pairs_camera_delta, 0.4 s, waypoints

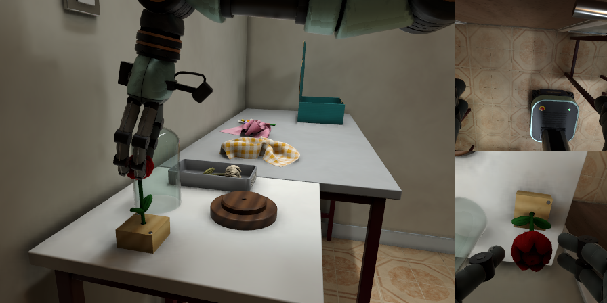R -128 11 476, -22 94 27, -6 26 -96, 53, tips 0 -36 145, 12 35 146, -12 35 147. L -255 7 71, -2 96 27, 23 -25 94, 126, tips 0 75 145, 12 -74 147, -12 -74 147. Camera 1073, 2 -96 -27

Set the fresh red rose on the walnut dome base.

R: position x=+0 y=+4 z=+1 rotation rx=+0.1 ry=+0.0 rz=+0.1 grip=-1 thumb thumb_x=+0 thumb_y=+2 thumb_z=+0 index index_x=+0 index_y=-2 index_z=+0 middle middle_x=+0 middle_y=-2 middle_z=+0 | L: position x=+0 y=+0 z=+0
